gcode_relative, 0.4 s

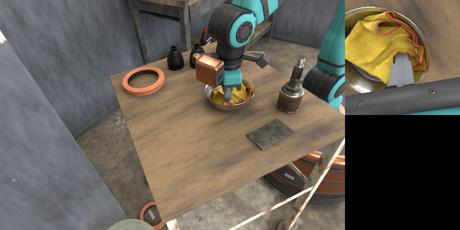R 552 262 844, 0 0 -100, 6 100 0, 0. Camera 681 778 1297, 6 -72 -69, -99 4 -13

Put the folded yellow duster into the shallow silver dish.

G91 G1 X0.3 Y-0.4 Z5.9 A0.0 B0.0 C0.0 S1.0
